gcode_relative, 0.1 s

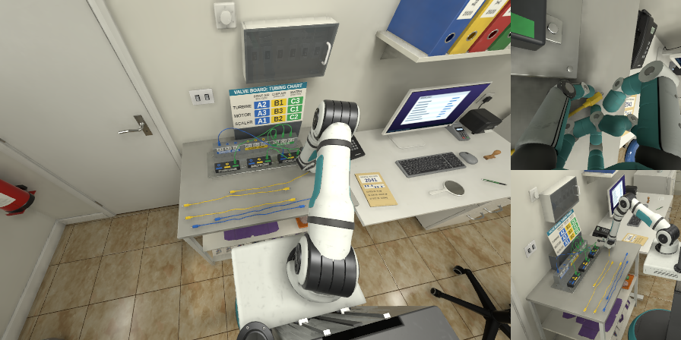R 609 -323 859, 37 -60 -71, -70 -68 22, 26, tips 0 -17 146, 26 -8 108, 16 21 108, -12 16 146, 20 7 93. Base. Camera 15 171 1732, 58 -12 -81, -20 -98 0

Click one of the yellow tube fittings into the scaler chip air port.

G91 G1 X0.0 Y0.0 Z0.0 A0.0 B0.0 C0.0 S12.0
M100 (thumb) 0.0 6.5 -1.0
M100 (ring) 3.5 -4.9 -2.0
